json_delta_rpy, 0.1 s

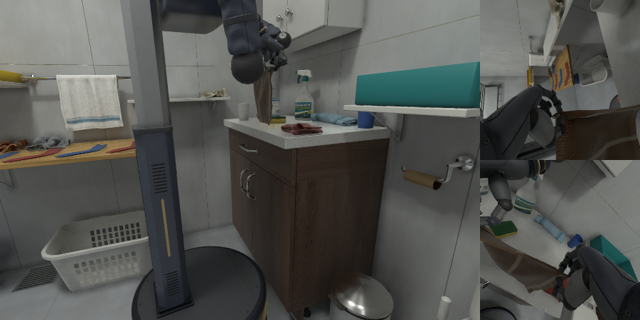R 348 29 1084, 0 0 -100, 100 -8 0, 0, tips 17 35 107, 20 50 107, 7 45 62, -10 43 56, -22 42 51. L 349 209 1085, -56 -37 -74, 54 -84 0, 0, tips 16 -39 106, 21 -53 107, 7 -45 62, -10 -43 56, -22 -42 51. Base. Camera -162 -812 1000, 38 89 -26, 91 -41 -3

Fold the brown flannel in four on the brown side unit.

{"right": {"position": {"x": -1.0, "y": -0.3, "z": -4.7}}, "left": {"position": {"x": -2.0, "y": -0.6, "z": -4.8}, "grip": 0.01}}
